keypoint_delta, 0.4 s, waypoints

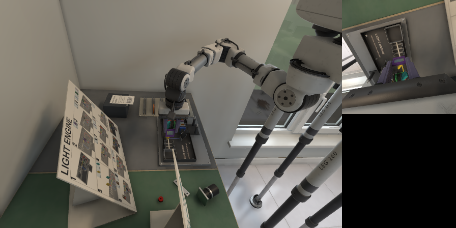R 47 486 541, 0 100 0, -100 0 -10, 35. Base. Camera 1389, 6 60 80, 100 -10 0

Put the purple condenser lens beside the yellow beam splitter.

R499532501466500497535500504 B500500500
